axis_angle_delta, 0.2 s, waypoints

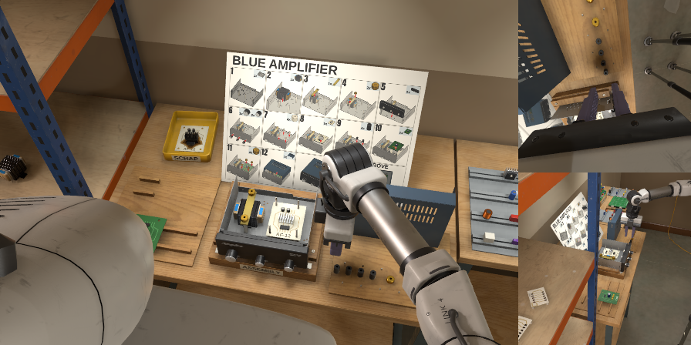R 607 -185 113, 1 0 -100, -100 -1 -1, 26. Base. Camera 75 -190 961, 61 17 -77, 21 -98 -4

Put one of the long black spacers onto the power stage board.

position: -0.4 -0.6 -2.8; rotation: 0.01 0.57 -0.82 0.7
